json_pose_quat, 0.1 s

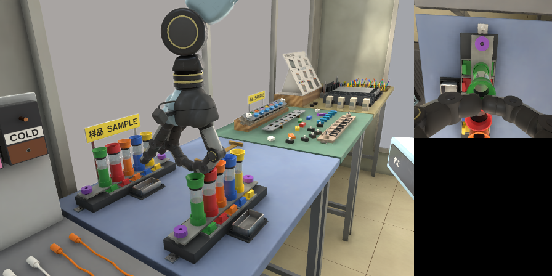R 613 96 168, 0 0 -100, 93 -37 0, 0, tips 0 -13 158, 30 120 161, 0 8 160, -30 125 157. Base. Camera 428 648 426, 25 -92 -31, -97 -25 -4
{"arm": {"position": [0.613, 0.096, 0.168], "rotation": [0.000, -0.828, -0.561, -0.002], "gripper": 0.000, "thumb": [0.000, -0.013, 0.158], "index": [0.030, 0.120, 0.161], "middle": [0.000, 0.008, 0.160], "ring": [-0.030, 0.125, 0.157]}, "base": [0.000, 0.000, 0.000]}

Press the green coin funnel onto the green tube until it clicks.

{"arm": {"position": [0.613, 0.097, 0.161], "thumb": [0.000, -0.013, 0.157], "index": [0.030, 0.124, 0.157], "middle": [0.000, 0.006, 0.160]}}
